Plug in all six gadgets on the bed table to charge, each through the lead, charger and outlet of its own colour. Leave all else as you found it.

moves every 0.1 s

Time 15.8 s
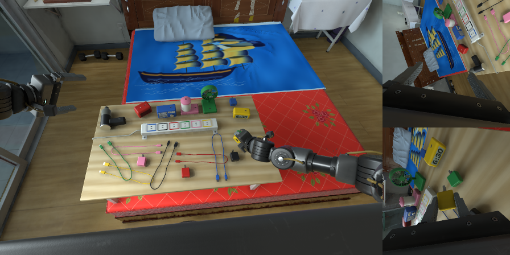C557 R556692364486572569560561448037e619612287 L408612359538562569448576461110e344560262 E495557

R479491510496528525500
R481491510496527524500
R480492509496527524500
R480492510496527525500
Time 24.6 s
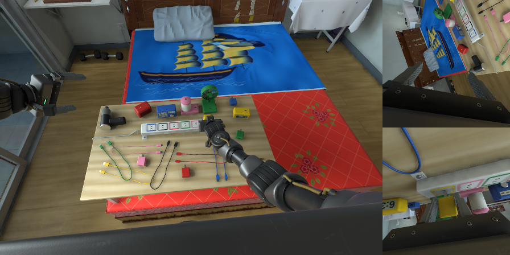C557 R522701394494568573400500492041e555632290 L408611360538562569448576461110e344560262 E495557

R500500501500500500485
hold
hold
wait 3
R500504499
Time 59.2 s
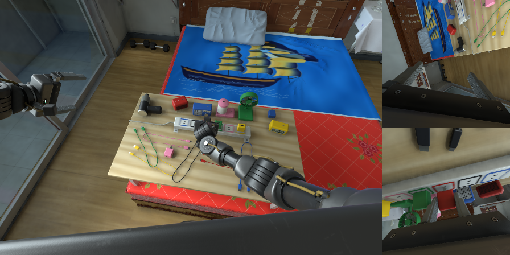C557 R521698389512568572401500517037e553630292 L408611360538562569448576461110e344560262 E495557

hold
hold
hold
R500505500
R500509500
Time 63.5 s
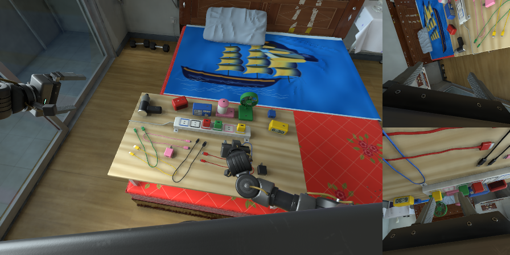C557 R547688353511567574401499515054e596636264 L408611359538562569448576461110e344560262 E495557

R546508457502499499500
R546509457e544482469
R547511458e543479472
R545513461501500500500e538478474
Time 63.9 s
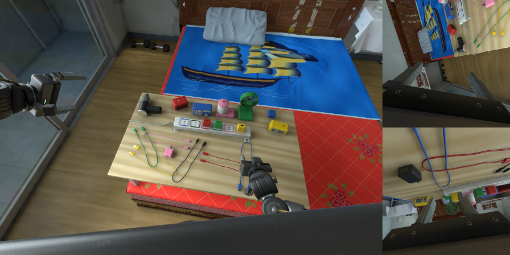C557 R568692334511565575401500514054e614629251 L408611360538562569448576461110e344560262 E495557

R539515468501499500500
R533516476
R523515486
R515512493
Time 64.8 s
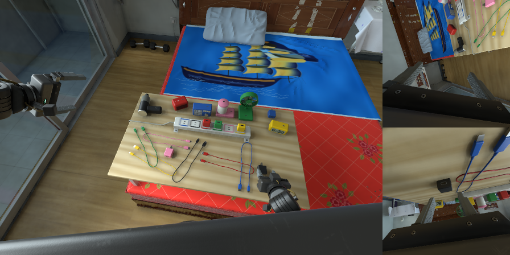C557 R583700323510565576401500514054e623622244 L408611360538562569448576461110e344560262 E495557

R500503502501500500500
R500506505
R501511508
R501513510500499500500
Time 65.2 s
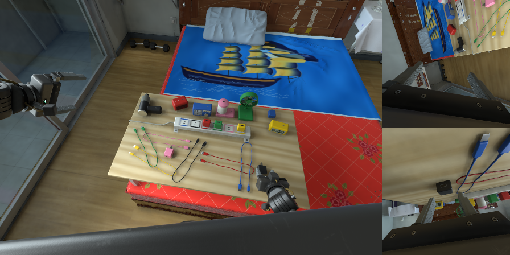C557 R583702324510564576401500514054e622624244 L408611359538562569448576461110e344560262 E495557

R501514509
R501512508
R501511505
R501508503
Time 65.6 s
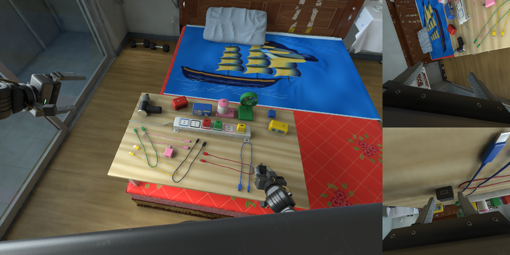C557 R583708328510564576401500513054e619625246 L408611359538562569448576461110e344560262 E495557

R500506502
R500503501
R500502501
hold
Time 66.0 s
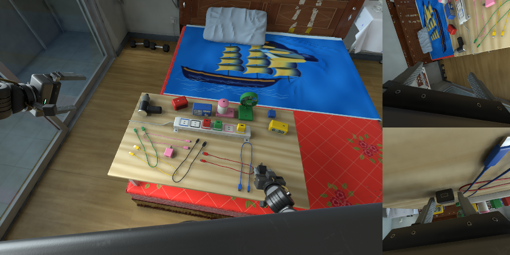C557 R583709328510564576401500513054e618626247 L408611359538562569448576461110e344560262 E495557

R500500500500500500472
hold
hold
hold
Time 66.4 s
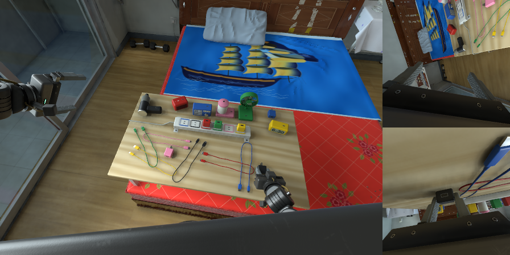C557 R583709328510564576401500513037e618626247 L408611359538562569448576461110e344560262 E495557

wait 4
R499494500500500499500
R498486502500499498500
R494474504499495495500e511491507
R489466508498491490500e512490512
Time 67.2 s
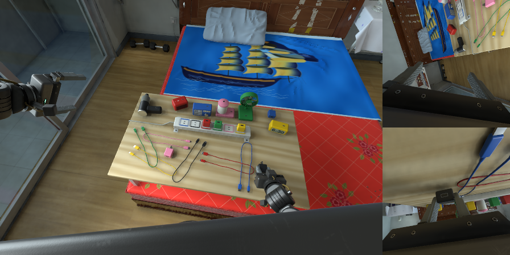C557 R582704329510564576401503510037e621624248 L408611360538562569448576461110e344560262 E495557

R479463514497485483500e505494518
R472465518496480477500e496501523
R467470521495477473500
R467477521495477473500
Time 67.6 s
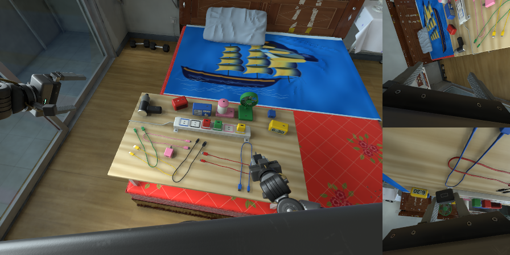C557 R572690335509566575406531485037e621623256 L408611359538562569448576461110e344560262 E495557

R467482522495476473500
R468484522495476473500
R468486522494475472500e477504536
R467489521494475473500e477501538
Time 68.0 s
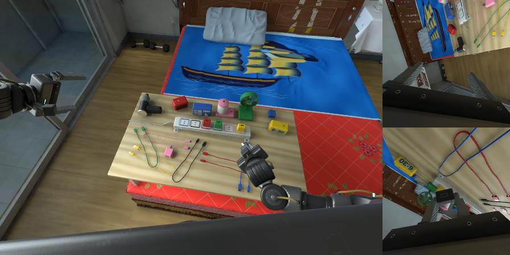C557 R561684343510568573429556458037e613626268 L408611360538562569448576461110e344560262 E495557

R467491522494475473500
R467492522495475474500
R467493522494475474500
R468494521494475474500
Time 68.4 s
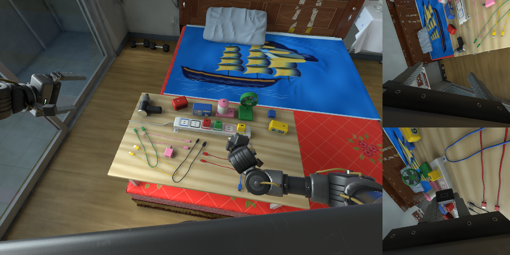C557 R547680353511570571477571433037e604625283 L408611359538562569448576461110e344560262 E495557

R467495522494474474500
R468497522494474475500
R467497522494474476500
R467498522494473476500
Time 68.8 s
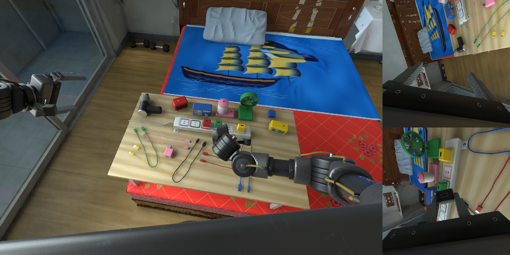C557 R535679361511572569521566428037e594623294 L408611359538562569448576461110e344560262 E495557

R467499522494473476500
R468501522494473475500
R468502523494473476500
R467503524494473476500
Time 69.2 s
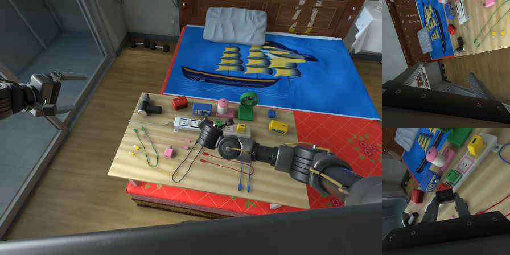C557 R521679371511574566571541442037e582623300 L408611359538562569448576461110e344560262 E495557

R468505524494473477500
R468507524495473477500
R473510523495476480500
R478511519496481484500
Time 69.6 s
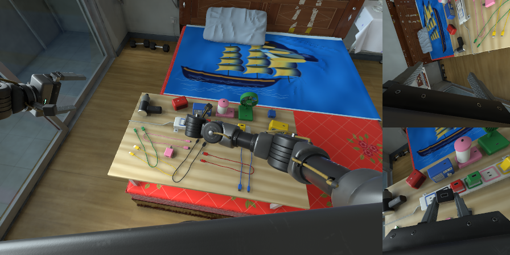C557 R509683381511576565595511470037e567619308 L408611359538562569448576461110e344560262 E495557

R486511514497487490500
R492510510498493494500
R498506505499497498500
hold
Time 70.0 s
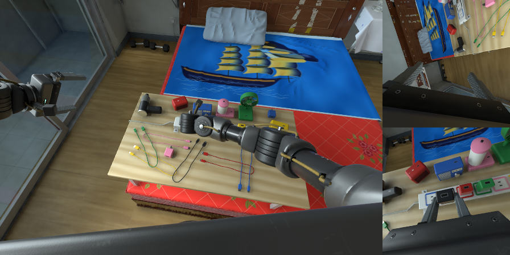C557 R505686385512577563598500482037e559616311 L408611359538562569448576461110e344560262 E495557

hold
hold
R500500500
hold
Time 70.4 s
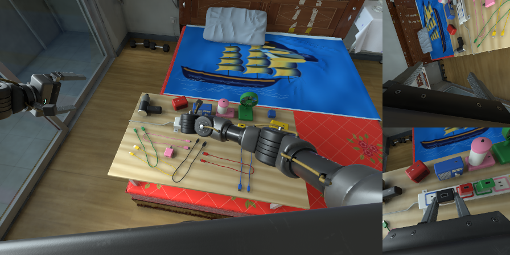C557 R505687385511577563598500483037e559616311 L408611359538562569448576461110e344560262 E495557

hold
hold
R501502503
R501506506
R502511510
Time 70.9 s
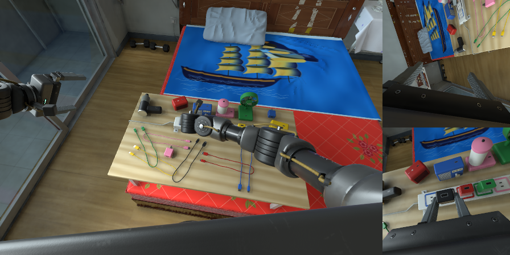C557 R505687386511577563598500483037e558616311 L408611359538562569448576461110e344560262 E495557

R501514512
R502514511
R501512508
R501509504
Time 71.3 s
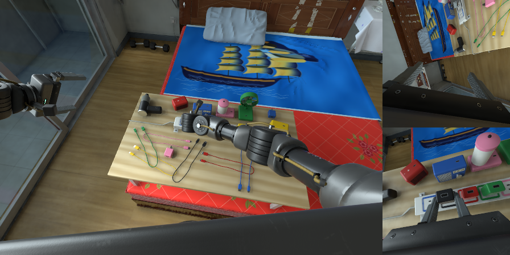C557 R506693390511577563598500483037e552615311 L408611359538562569448576461110e344560262 E495557

R500506501
R501506500
R501507500
R500507500
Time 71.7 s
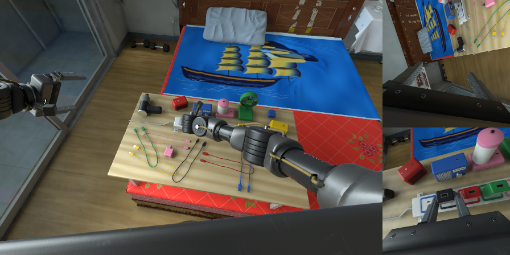C557 R506696391511577563598500483037e549615311 L408611359538562569448576461110e344560262 E495557

R499506500
R501505500
hold
hold
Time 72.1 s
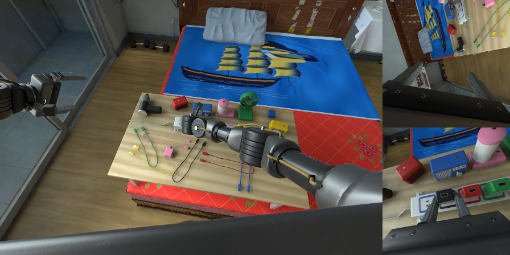C557 R506698392511576563598500483037e547615311 L408611360538562569448576461110e344560262 E495557

R500501500500500500500
hold
hold
R500505500
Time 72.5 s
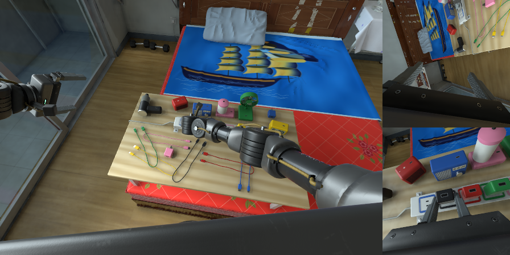C557 R506698391511576564598500483037e548615310 L408611360538562569448576461110e344560262 E495557

R500508500
R500511500
R500512501
R500513500
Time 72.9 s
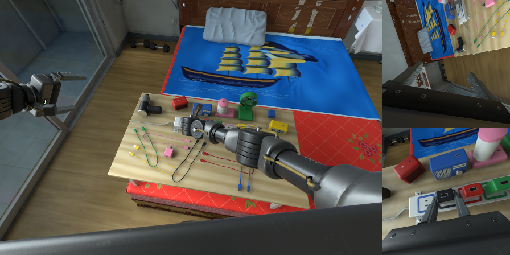C557 R506700392512576564598500482037e544615310 L408611360538562569448576461110e344560263 E495557

R501514500
hold
hold
hold
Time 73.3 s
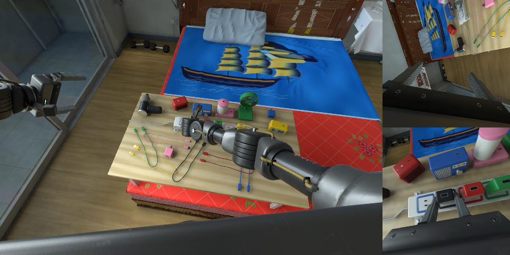C557 R506701392512575565598500482037e542615310 L408611360538562569448576461110e344560263 E495557

R501505500
R501499500
R500498500
R500498500499500500510
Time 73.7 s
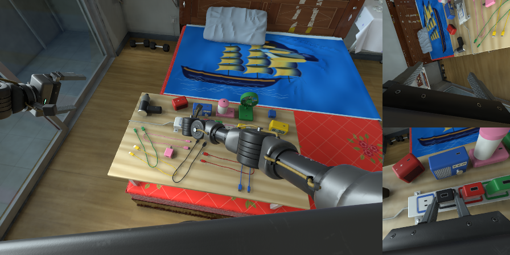C557 R506700391511577563598500482037e545615309 L408611359538562569448576461110e344560261 E495557

hold
hold
hold
hold
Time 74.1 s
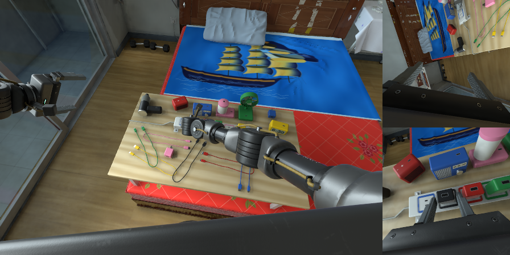C557 R506700391512576563598500482047e545615310 L408611360538562569448576461110e344560262 E495557

R500498498
R500494495
R499488491
R499482489
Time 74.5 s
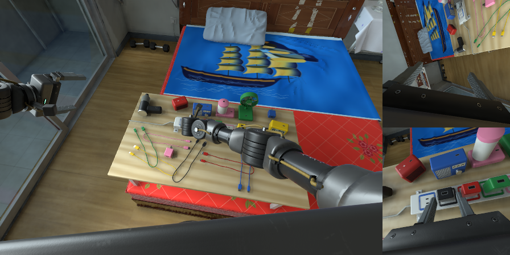C557 R505697389511576563598500483047e549616310 L408611360538562569448576461110e344560262 E495557

R498477488
R499475489
R499479491
R499485494
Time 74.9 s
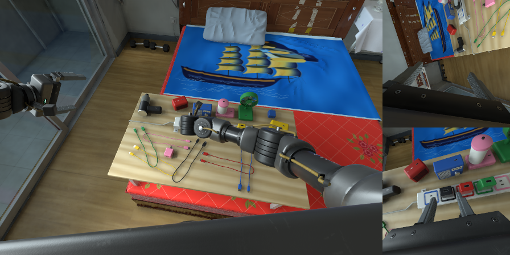C557 R505688385511576563598500483047e558616311 L408611359538562569448576461110e344560262 E495557

R500493497
hold
hold
hold
R500494500
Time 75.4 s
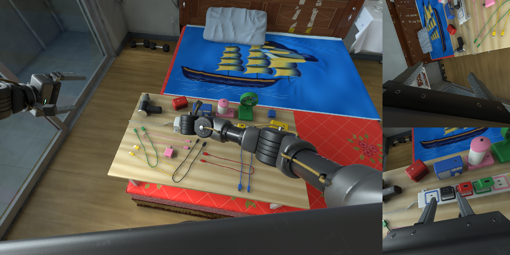C557 R505687384511577563598500482047e560616311 L408611359538562569448576461110e344560262 E495557

R500485500
R500470500
R500460500
R500452500
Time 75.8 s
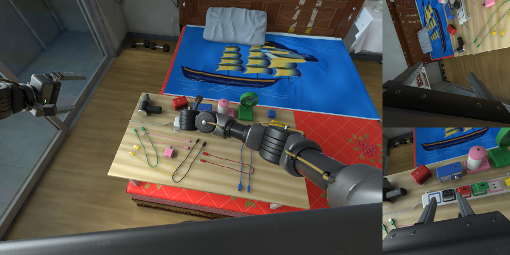C557 R505677384511577563598500483047e564616312 L408611359538562569448576461110e344560262 E495557

R501450500
R501449500
R500450500
R499455500
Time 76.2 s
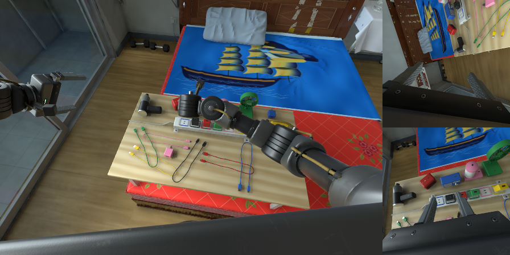C557 R505659384511576563598500483047e565616311 L408611359538562569448576461110e344560262 E495557

R500464500
R500474500
R500484500
R500492500
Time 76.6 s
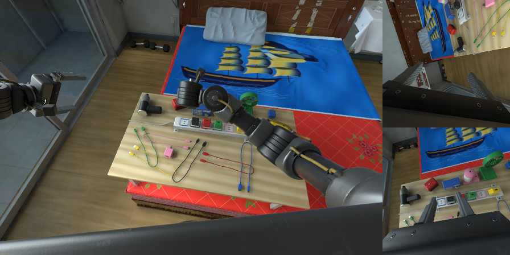C557 R505645384511577563598500483047e563617310 L408611359538562569448576461110e344560262 E495557

hold
hold
hold
R500501500 L500501500
R500505500e502507499 L500505500e500506500
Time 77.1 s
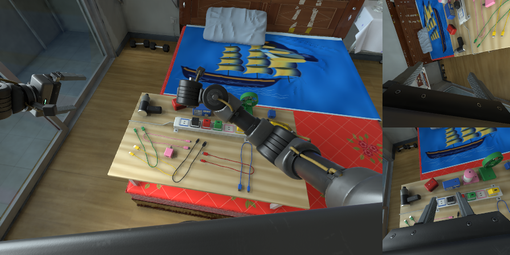C557 R505645384511576563598500482047e562617310 L408612360538562569448576461110e344560262 E495557

R500512500e502514499 L500512500e500513500
R501520500e501521499 L501519500e500519500
R500524501e501522501 L500524500e500523500
R500529501e502523501 L500529500e500526500
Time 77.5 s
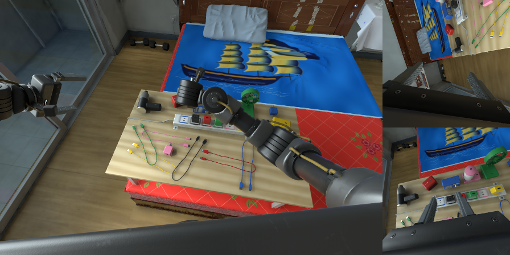C557 R505645384512577563598500482047e563616310 L408612359538562569448576461110e344559262 E495557

R500527500e501523501 L500527500e500525500
R500525499e501523500 L500525500e500524500
R500521499e500523500 L500521500e500522500
R500522499e500523500 L500522499e500523500
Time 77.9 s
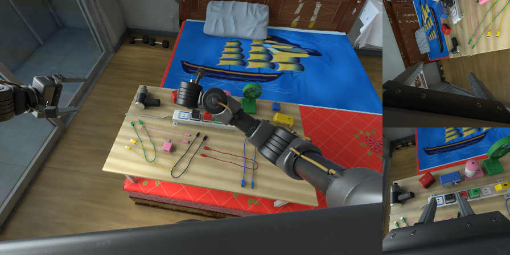C557 R505646384512576563598500482047e563616310 L408613360538562569448576461110e344560262 E495557

R500521500e500522500 L501521500e500522500
R500523500e500522500 L500523500e500522500
R500523500e500522500 L500523500e500522500
R500521500e500522500 L500521500e500522500
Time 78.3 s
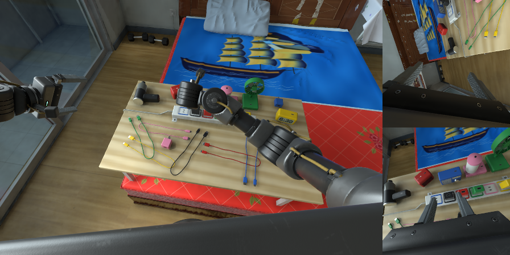C557 R505646384512577563598500482047e563617310 L408613359538562569448576461110e344561262 E495557

R500520500e500522500 L501520500e500522500
R500521500e500522500 L501521500e500522500
R500521500e500522500 L500521500e500521500
R500522500e500522500 L500522500e500522500
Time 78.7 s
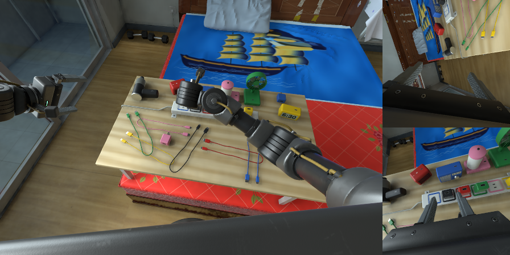C557 R505646384511577563598500483047e563616310 L408613360538562569448576461110e344560262 E495557

R500519500e500522500 L500519500e500521500
R500514500e498521500 L500514499e499519500
R500507500e498514500 L500507499
Re499505500 L500502500
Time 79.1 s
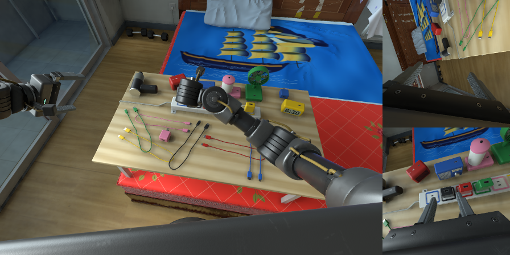C557 R505644384511577563598500483047e563617310 L408611359538562569448576461110e344560262 E495557

R501500500
hold
hold
hold
R506495500501503503507
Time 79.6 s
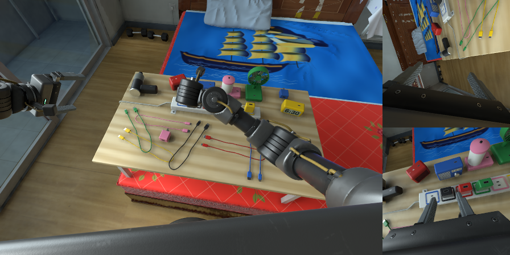C557 R505644384511577563598500482047e563617310 L408611360538562569448576461110e344560262 E495557

R513489502501508507500
R526486504502516513500
R535487506502523519500
R543489507503528522500
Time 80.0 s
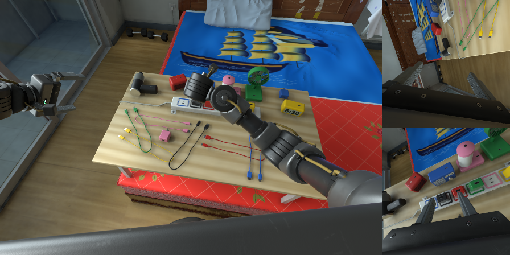C557 R514640386511577563592516464054e567620307 L408611360538562569448576461110e344560262 E495557

R546491509503530524500
R547494509504530524500
R546497508504530524500
R546498508503530523500
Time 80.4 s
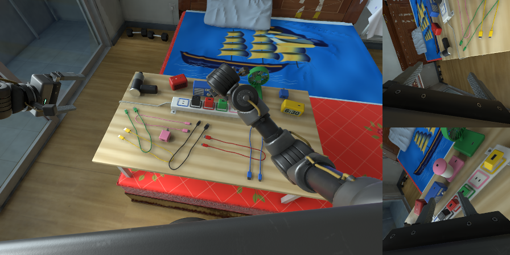C557 R530637388511578562565542437054e574624302 L408611360538562569448576461110e344560262 E495557

R547499509503531524500
R547500509503530523500
R546501509504530523500
R546501509504531523500
